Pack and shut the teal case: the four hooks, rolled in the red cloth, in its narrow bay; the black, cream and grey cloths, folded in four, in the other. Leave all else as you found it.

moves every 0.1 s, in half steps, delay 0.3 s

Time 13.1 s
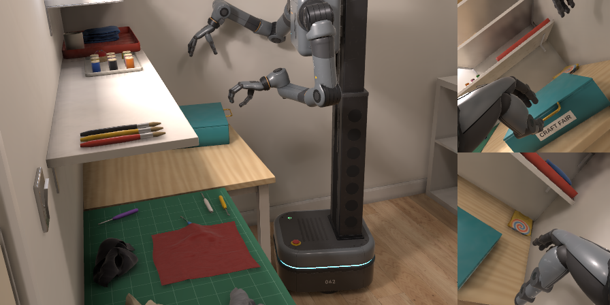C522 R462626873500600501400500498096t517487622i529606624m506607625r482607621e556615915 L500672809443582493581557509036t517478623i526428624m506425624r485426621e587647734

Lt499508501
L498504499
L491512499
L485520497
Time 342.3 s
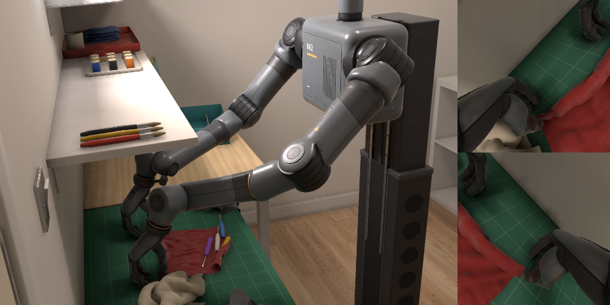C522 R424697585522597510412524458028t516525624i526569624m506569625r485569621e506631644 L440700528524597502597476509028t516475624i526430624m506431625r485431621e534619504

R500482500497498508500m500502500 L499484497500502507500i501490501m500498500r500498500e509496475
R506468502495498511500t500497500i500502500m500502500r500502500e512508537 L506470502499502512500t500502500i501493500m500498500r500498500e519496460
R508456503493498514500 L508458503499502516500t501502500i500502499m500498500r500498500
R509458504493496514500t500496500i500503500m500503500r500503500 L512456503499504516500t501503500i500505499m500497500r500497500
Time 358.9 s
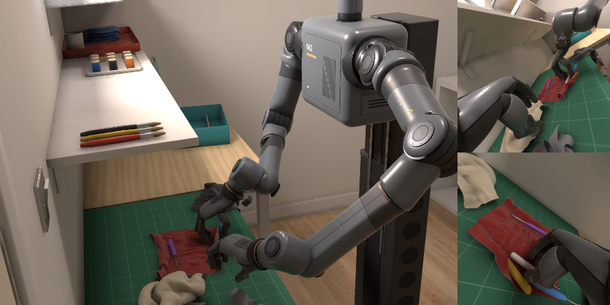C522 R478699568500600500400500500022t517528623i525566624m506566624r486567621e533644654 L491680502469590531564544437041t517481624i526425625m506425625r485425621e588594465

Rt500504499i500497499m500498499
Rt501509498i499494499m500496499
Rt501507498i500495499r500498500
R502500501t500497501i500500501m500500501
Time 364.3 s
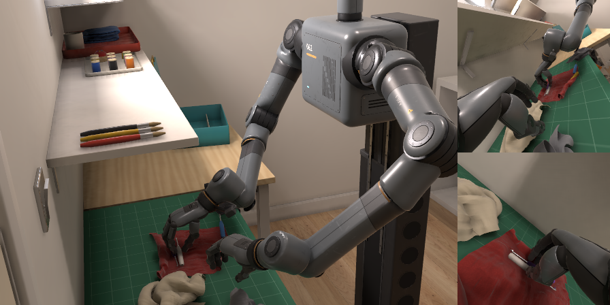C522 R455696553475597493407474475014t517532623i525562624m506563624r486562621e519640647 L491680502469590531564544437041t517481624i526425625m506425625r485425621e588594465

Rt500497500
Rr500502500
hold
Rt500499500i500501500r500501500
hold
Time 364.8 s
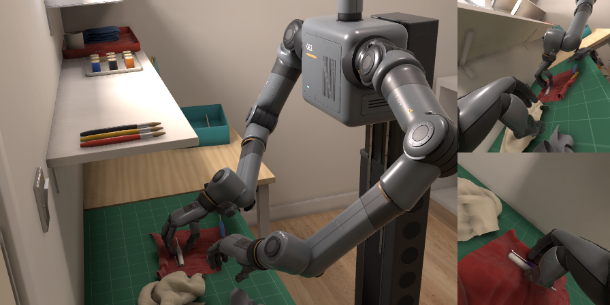C522 R455696553475597493407474475022t516528623i525566624m506566624r486566621e519640647 L491680502469590531564544437041t517481624i526425625m506425625r485425621e588594465

Rt500499500i500502500m500501500r500501500
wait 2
R502492501501500498500
R505484503501498496500
R506480506502500494500
R506480506503500492500
R503486502
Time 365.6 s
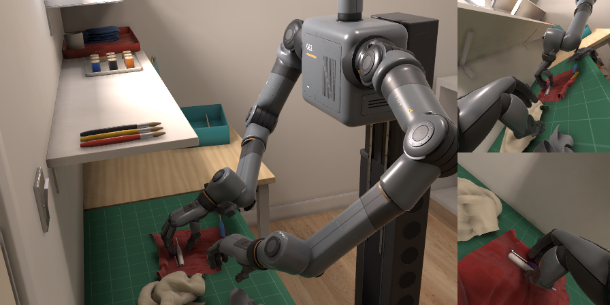C522 R455695553476597494407475475026t516526623i525568624m506568624r486568621e519640647 L491680502469590531564544437041t517481624i526425625m506425625r485425621e588594465

hold
hold
hold
R513500513499504497500e501500513
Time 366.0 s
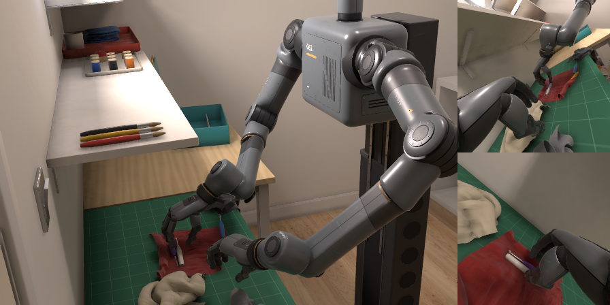C522 R456691554480598495406479474026t516526623i525568624m506568624r486568621e519639649 L491680502469590531564544437041t517481624i526425625m506425625r485425621e588594465

R524500528500506493500t500499500
R533500541501508491500
R539498546502508489500
R545500552503510488500
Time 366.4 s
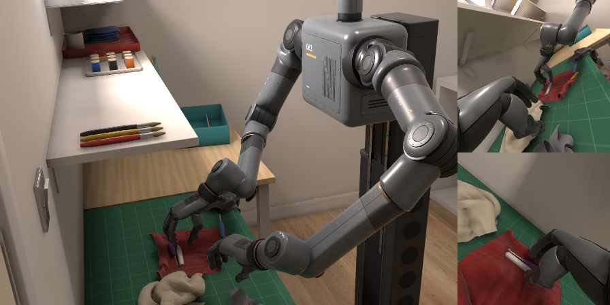C522 R458691556482598495405481476026t516526623i525568624m506568624r486568621e519639650 L491680501469590531564544437041t517481624i526425625m506425625r485425621e588594465

R547500556503510488500m500501500r500501500
R547500556503510488500e529498543
R544500553502510489500
R542498549502508489500
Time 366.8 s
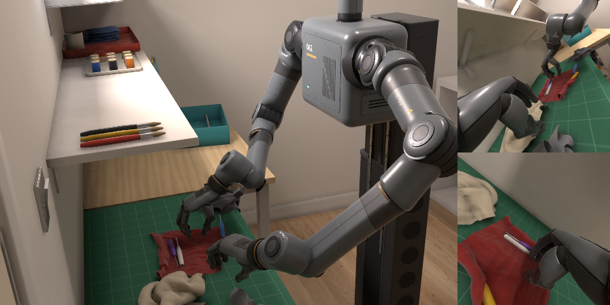C522 R467691567490599497402489482026t516525623i525568624m506568624r486568621e525641658 L491680502469590531564544437041t517481624i526425625m506425625r485425621e588594465

R538498544502506489500
R529500536502506494500
R523502527502504497500
R515506520
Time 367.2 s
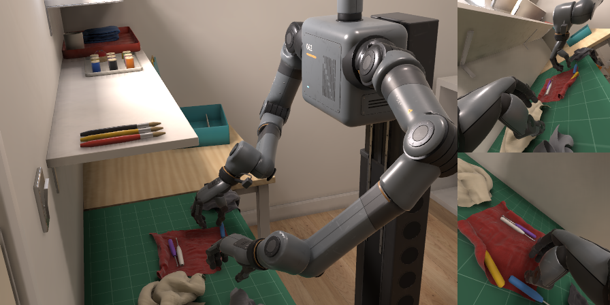C522 R477691579498600499401497488027t516525623i525568624m506569624r485569621e532640667 L491680502469590531564544437041t517481624i526425625m506425625r485425621e588594465

R510512514
R508516510
R506518506
R502518504
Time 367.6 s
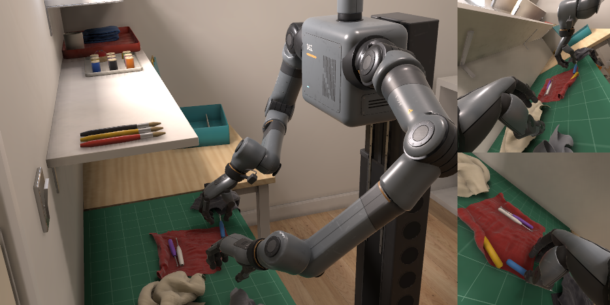C522 R481692584500600500400500491027t516525623i525568624m506569624r485569621e536639672 L491680502469590531564544437041t517481624i526425625m506425625r485425621e588594465

R500516500
R500512500
R500512500e494498501
R500510500
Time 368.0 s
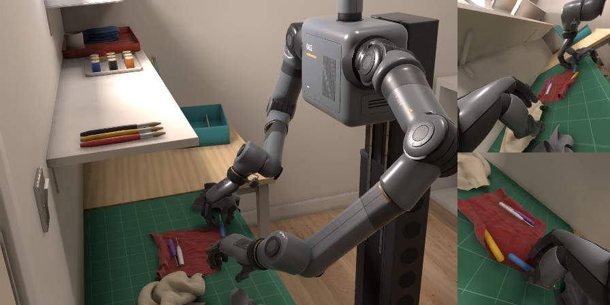C522 R482696586500600500400500491027t516525623i525568624m506569624r485569621e538639673 L491680502469590531564544437041t517481624i526425625m506425625r485425621e588594465

R500506500
hold
hold
R500500500
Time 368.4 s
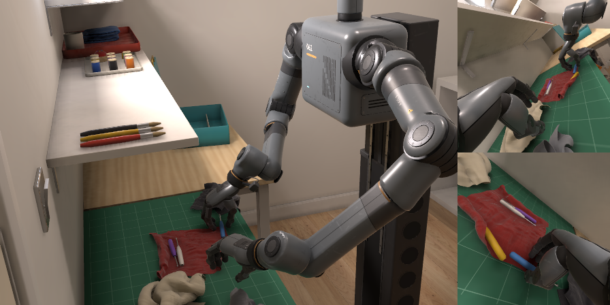C522 R482698586500600500400500491027t516525623i525568624m506569624r485569621e537639673 L491680502469590531564544437041t517481624i526425625m506425625r485425621e588594465

hold
Rt501502500i500499500m500498500r500498500
Ri500501500m500499500
Rt501506499i500498500m500498500
Rt500499500i500501500m500500501
Rt500502500i500499500m500499500r500497500
Rt500499501m500498500r500498500
Rt500501501i500497501m500497500r500498500
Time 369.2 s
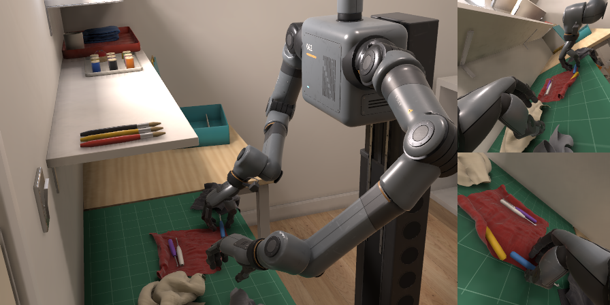C522 R482698586500600500400500491024t517528623i525568624m506568624r486567621e537639673 L491680502469590531564544437041t517481624i526425625m506425625r485425621e588594465

hold
Rt500504499i500499500m500498499
Rt500501500i500498500m500499500
Rt500502500i500496500m500497500r500498500
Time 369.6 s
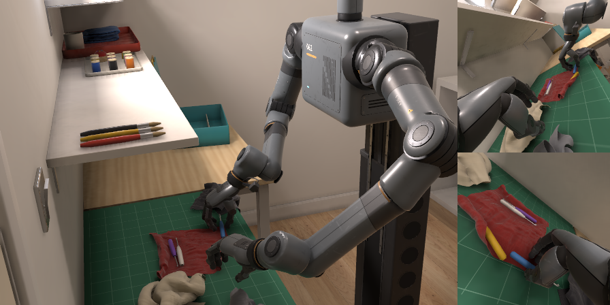C522 R482698585500600500400500491022t517528624i525567624m506566625r486565621e537639673 L491680502469590531564544437041t517481624i526425625m506425625r485425621e588594465

Rt500503500i500497500m500499500
R502500501t500502500i500498500m500498500
Rr500499500
hold
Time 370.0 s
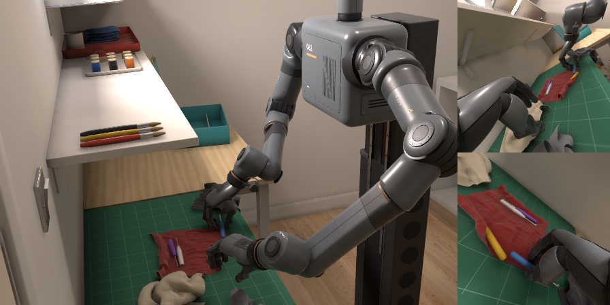C522 R482698585500600500400500491016t517530624i525563625m506563625r486564621e537639673 L491680502469590531564544437041t517481624i526425625m506425625r485425621e588594465

Rt500502500i500497500m500498500r500498500
Rt500503499i500497499r500497500
Rt500502500i500497500m500498500r500498500
Rr501494500
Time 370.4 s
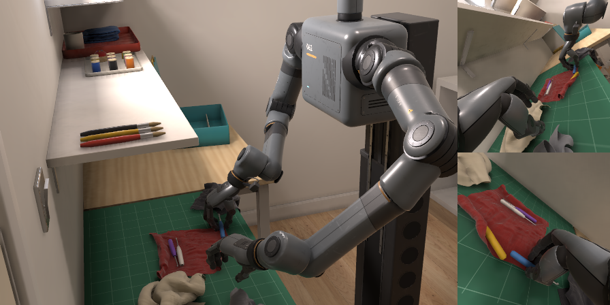C522 R482698586500600500400500491013t517532624i525562625m506562625r486562621e537639673 L491680502469590531564544437041t517481624i526425625m506425625r485425621e588594465

Rt500505499i500496499m500498499
Rt500507498
Rt500508498i500496499m500497499r500497500
Rt501507498
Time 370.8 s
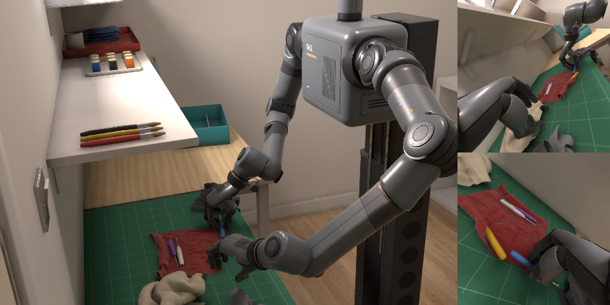C522 R482698586500600500400500491010t517533624i525560625m506560625r486558621e537639673 L491680502469590531564544437041t517481624i526425625m506425625r485425621e588594465

hold
Ri500496498
Rr500499500
hold
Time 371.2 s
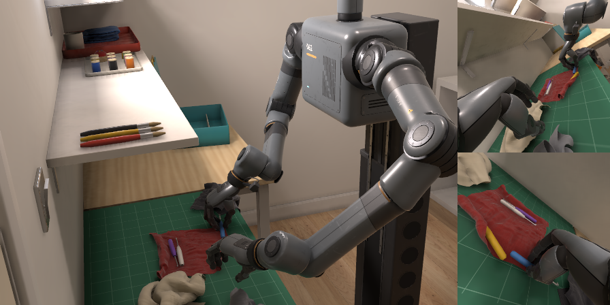C522 R482698586500600500400500491008t517535623i525559625m506559625r487554621e537639673 L491680502469590531564544437041t517481624i526425625m506425625r485425621e588594465

hold
hold
hold
Ri500496500r500498499
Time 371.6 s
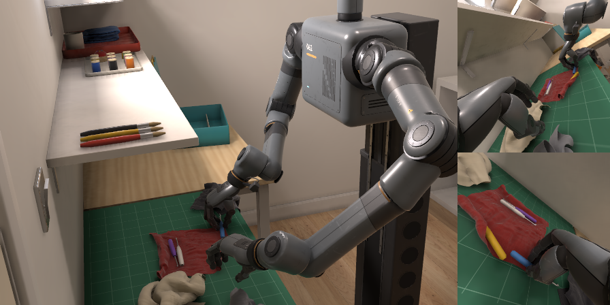C522 R482698586500600500400500491007t517535623i525558624m506559625r487554621e537639673 L491680502469590531564544437041t517481624i526425625m506425625r485425621e588594465

hold
hold
hold
Rt501504499i500497499r500499500
Rt500501500i500499500m500499500r500499500
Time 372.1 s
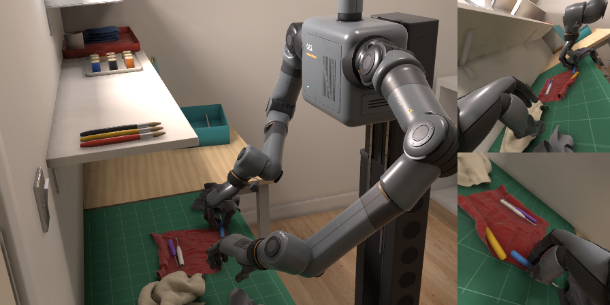C522 R482698586500600500400500491007t517535623i524558625m506559625r487553621e537639673 L491680502469590531564544437041t517481624i526425625m506425625r485425621e588594465

Rt500499500i500501500m500501500r500501500
Rt500499500i500502500m500502500r500502500
Rt500498500i500502500m500503500r500503500
Rt500497500i500503500m500503500r500503500
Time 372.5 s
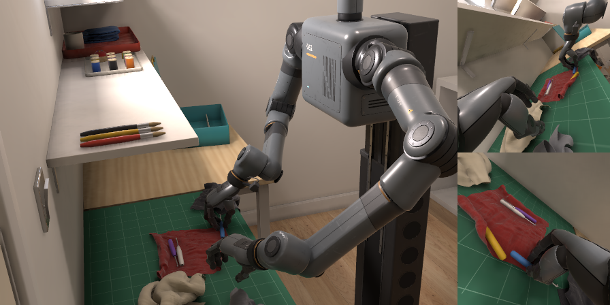C522 R482698586500600500400500491007t517535623i525558625m506558625r487553621e537639673 L491680502469590531564544437041t517481624i526425625m506425625r485425621e588594465

Rt500497500i500503500m500503500r500503500
Rt500497500
Rt500499500i500502500r499506500
Rr499506500
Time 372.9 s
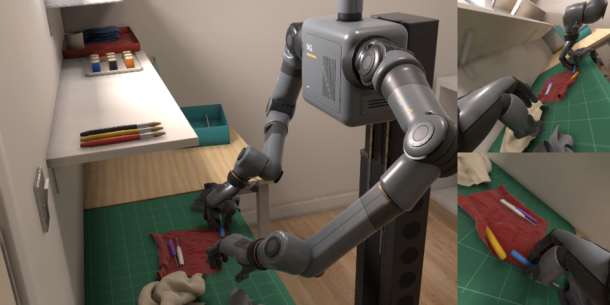C522 R482698586500600500400500491013t517532623i525561625m506562624r487556621e537639673 L491680502469590531564544437041t517481624i526425625m506425625r485425621e588594465

Rt500498500i500502499m500502500r499507500
Rt500497500i500503499m500503500r500505500
hold
hold
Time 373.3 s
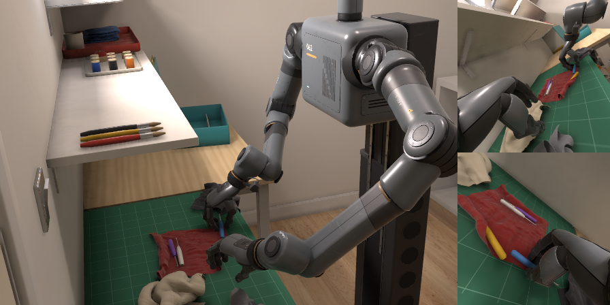C522 R482698586500600500400500491016t517531623i525564625m506563624r486562621e537639673 L491680502469590531564544437041t517481624i526425625m506425625r485425621e588594465

Rr500501500
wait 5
R500502500499500502500
R500504500499500504500
R502504501499500504500
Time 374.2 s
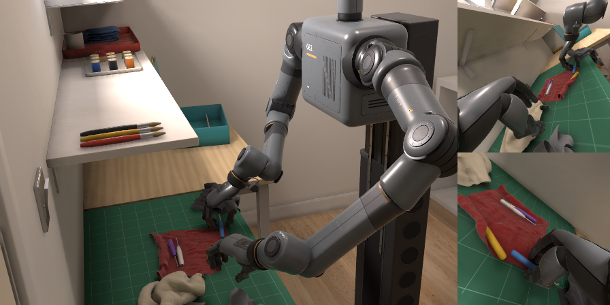C522 R482698586500600500400500491022t517528623i525566624m506566624r486566621e537639673 L491680502469590531564544437041t517481624i526425625m506425625r485425621e588594465

hold
hold
hold
Ri500501500r500498500
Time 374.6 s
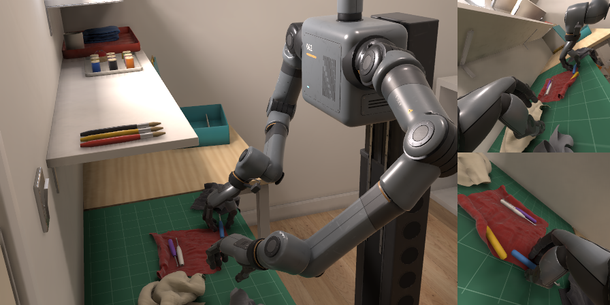C522 R482699586498600500400498491022t517528623i525566624m506566624r486566621e538639673 L491680502469590531564544437041t517481624i526425625m506425625r485425621e588594465

Rt501504499i500499500m500499500r500496500
R500500500501500498500t500501500m500498500r500498500
Rt500503500i500497500m500495500r500496500
Rt500502501i500496500
R500500500499500497500t500503500m500495500r500496500
Rt500504500i500496500
Rt500504500i500496500m500496500r500497500
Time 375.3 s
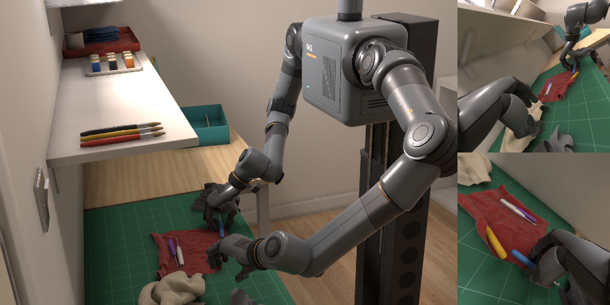C522 R482699586498600500400498491018t517530623i525565624m506564625r486563621e538639673 L491680502469590531564544437041t517481624i526425625m506425625r485425621e588594465

Rt500499500i500496500m500499500
Rt500502499i500500499m500499499r500496500
Rt501507498i500499499m500498499
Rt501512497i500498499
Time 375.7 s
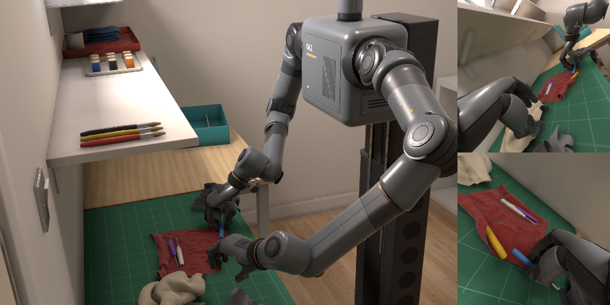C522 R482699586500600500400500491012t517532624i525561625m506560625r486559621e538639673 L491680502469590531564544437041t517481624i526425625m506425625r485425621e588594465

Ri500496499m500497499
Ri500495498m500496498r500499500
Ri499494498m500495498
hold
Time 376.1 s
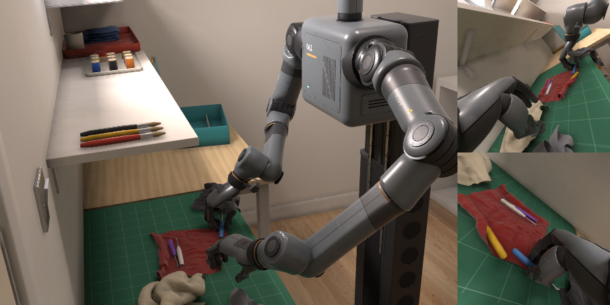C522 R482699586500600500400500491010t517534623i525561624m506559625r487555621e538639673 L491680502469590531564544437041t517481624i526425625m506425625r485425621e588594465

hold
hold
hold
R497490498
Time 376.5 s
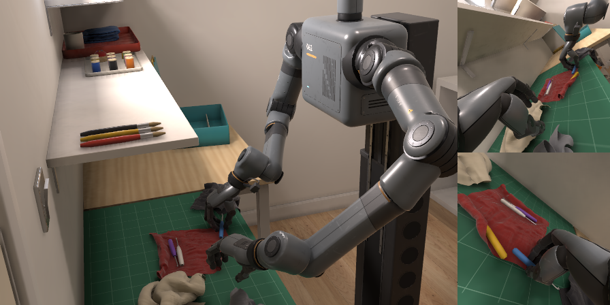C522 R482699586500600500400500491010t517534623i525561624m506559625r487555621e538639673 L491680502469590531564544437041t517481624i526425625m506425625r485425621e588594465

R495480497
R493476496501498498500
R490478493501496498500
R486484488499496502500
R483492482499496504500
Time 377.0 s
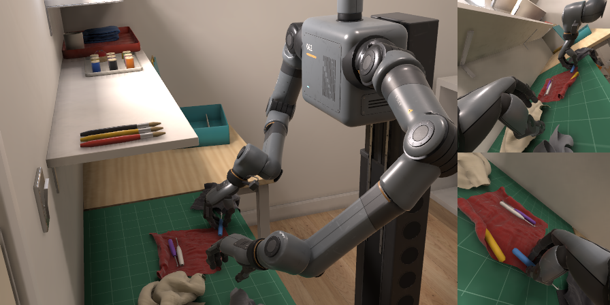C522 R482696585500600500400500490010t517534623i525561624m506559625r487555621e537639673 L491680502469590531564544437041t517481624i526425625m506425625r485425621e588594465

R480496472498496506500
R476496464497496508500
R474496456499494509500
R472496452499492509500e470504466
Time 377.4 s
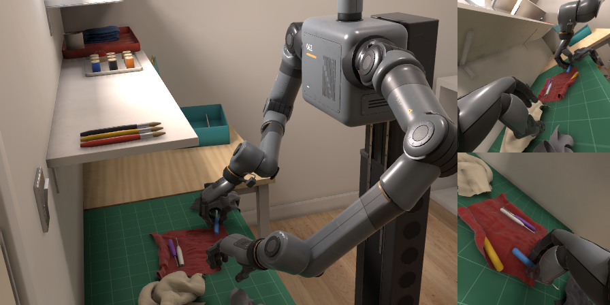C522 R478693582498600500401498487010t517534623i525561624m506559625r487555621e535639672 L491680502469590531564544437041t517481624i526425625m506425625r485425621e588594465

R471496449498492511500e470502466
R471498449498494511500e474502463
R472498452498494511500
R472498455496492509500
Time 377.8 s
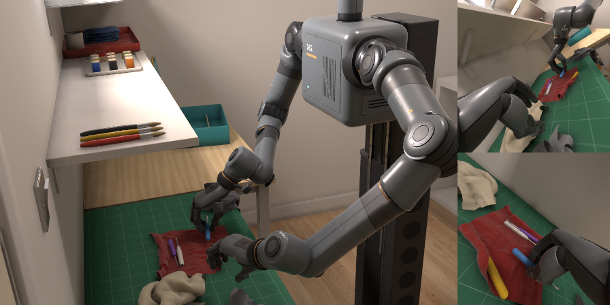C522 R472693572491600499402491482010t517534623i525561624m506559625r487555621e530641664 L491680502469590531564544437041t517481624i526425625m506425625r485425621e588594465

R474498463497492508500
R476500472497494508500
R480504477497496508500
R481508482497498508500
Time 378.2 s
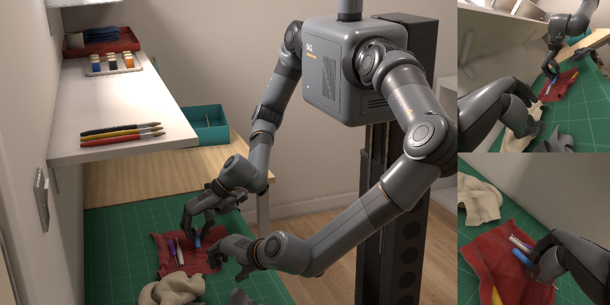C522 R466692561484599496404484477010t517534623i525561624m506559625r487555621e525641656 L491680502469590531564544437041t517481624i526425625m506425625r485425621e588594465

R481512485497498508500
R483514486498498506500
R488512489498498506500
R492508494
